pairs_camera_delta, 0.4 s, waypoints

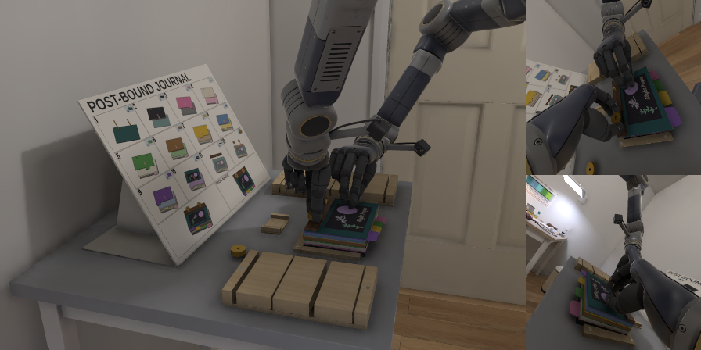R 161 44 915, -31 88 -35, -35 -45 -82, 11, tips 15 35 123, 24 61 125, 6 61 126, -10 40 66, -21 39 60. L 91 62 864, 2 94 35, -8 35 -93, 17, tips 16 -29 124, 24 -61 126, 6 -62 125, -10 -43 56, -22 -42 51. Base. Camera 414, -3 -94 -34

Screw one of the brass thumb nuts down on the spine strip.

R: position x=+1 y=+9 z=+5 rotation rx=+0.9 ry=+0.2 rz=-0.3 grip=+34 thumb thumb_x=+0 thumb_y=-33 thumb_z=+2 index index_x=+0 index_y=+1 index_z=+0 middle middle_x=+0 middle_y=+0 middle_z=+0 ring ring_x=+0 ring_y=+0 ring_z=-1 little little_x=+0 little_y=+0 little_z=+1 | L: position x=-2 y=+0 z=+0 rotation rx=-0.1 ry=+3.1 rz=+0.9 grip=-14 thumb thumb_x=-1 thumb_y=-17 thumb_z=-5 index index_x=-2 index_y=+9 index_z=-3 middle middle_x=+0 middle_y=+6 middle_z=-3 ring ring_x=+0 ring_y=+0 ring_z=+0 little little_x=+0 little_y=+0 little_z=+0 | base forward=+1 left=+0 turn_left=+0.0
